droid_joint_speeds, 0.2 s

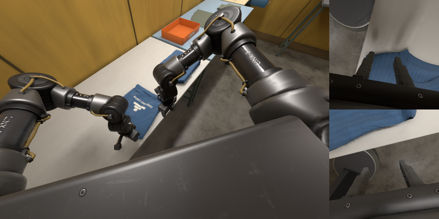R joints 94 10 -122 114 -63 -10 -28, 423 -121 902, 4 -5 -100, 63 -78 7, 64. L joints 79 13 -116 122 -71 -24 155, 337 116 854, 0 0 -100, 69 73 0, 42. Torso joints 813. Base. Head -15 60. Camera 115 -17 1491, 48 -13 -87, -26 -97 0

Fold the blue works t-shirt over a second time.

[0.00, 0.00, 0.00, 0.00, 0.00, 0.00, 0.00, 0.42, -0.04, -0.01, 0.00, -0.01, -0.01, -0.03, 0.18, 0.65, 0.000, 0.000, 0.000, 0.00, 0.00, 0.00]
